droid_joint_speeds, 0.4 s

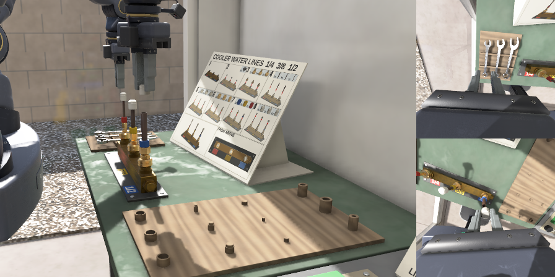R joints -29 36 15 98 -27 64 31, 384 32 1009, 0 -1 -100, 45 -89 0, 21. L joints 34 24 -1 89 -19 57 -26, 409 493 949, -1 0 -100, 0 -100 0, 24. Torso joints 529. Base. Camera 195 -843 1131, 34 91 -26, 94 -35 1

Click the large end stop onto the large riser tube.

[-0.02, 0.02, 0.00, 0.02, -0.01, -0.04, 0.03, 0.87, 0.00, 0.00, 0.00, 0.00, 0.00, 0.00, 0.00, 0.78, 0.000, 0.000, 0.000, 0.000]
